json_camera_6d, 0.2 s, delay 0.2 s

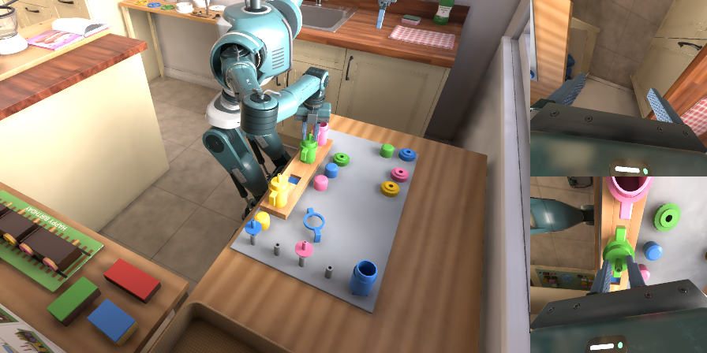R 152 -137 1118, 0 74 68, 99 9 -10, 27. L 482 -654 1379, 0 74 68, 32 -64 70, 110. Base. Camera 791, 0 -74 -68
{"right": {"position": [0.152, -0.137, 1.118], "rotation": [0.137, -0.669, 0.731, 0.991, 0.092, -0.101], "gripper": 0.027}, "left": {"position": [0.482, -0.654, 1.379], "rotation": [-0.947, -0.221, 0.233, 0.321, -0.640, 0.698], "gripper": 0.110}, "base": [0.000, 0.000, 0.000]}

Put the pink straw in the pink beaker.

{"right": {"position": [0.152, -0.149, 1.105], "rotation": [0.136, -0.669, 0.730, 0.991, 0.092, -0.101], "gripper": 0.027}, "left": {"position": [0.482, -0.654, 1.379], "rotation": [-0.947, -0.220, 0.234, 0.321, -0.640, 0.698], "gripper": 0.110}, "base": [0.000, 0.000, 0.000]}
